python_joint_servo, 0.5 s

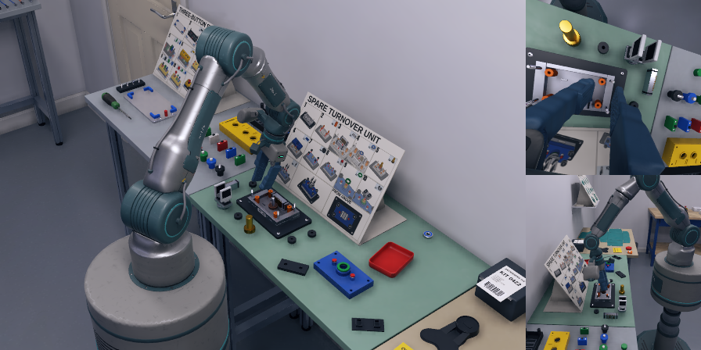R joints -8 40 105 19 48 11, 513 132 955, -22 21 -95, 30 94 14, 31. Torso joints 260. Base. Camera -746 -1081 2218, 59 56 -58, 68 -74 -2
arm.servo_j([-0.146, 0.691, 1.826, 0.331, 0.844, 0.186])
arm.gripper.move(0.031)
torso.move(0.260)
base.move(0.000, 0.000, 0.000)

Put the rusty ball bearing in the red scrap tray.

arm.servo_j([-0.023, 0.737, 1.803, 0.375, 0.946, 0.073])
